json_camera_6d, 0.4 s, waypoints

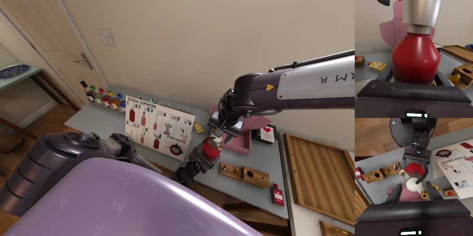R 174 79 510, 0 61 79, -85 -42 33, 64. L 181 176 646, 72 -42 55, 68 58 -45, 93. Base. Camera 725, 0 -62 -79
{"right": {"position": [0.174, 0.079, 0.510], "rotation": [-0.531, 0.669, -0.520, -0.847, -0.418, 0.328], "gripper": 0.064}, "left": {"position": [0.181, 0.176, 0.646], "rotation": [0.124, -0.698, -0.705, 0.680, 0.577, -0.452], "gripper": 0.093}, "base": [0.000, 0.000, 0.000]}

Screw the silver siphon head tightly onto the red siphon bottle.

{"right": {"position": [0.174, 0.095, 0.532], "rotation": [-0.511, 0.680, -0.525, -0.859, -0.403, 0.315], "gripper": 0.064}, "left": {"position": [0.181, 0.175, 0.646], "rotation": [0.123, -0.699, -0.705, 0.679, 0.577, -0.453], "gripper": 0.083}, "base": [0.000, 0.000, 0.000]}
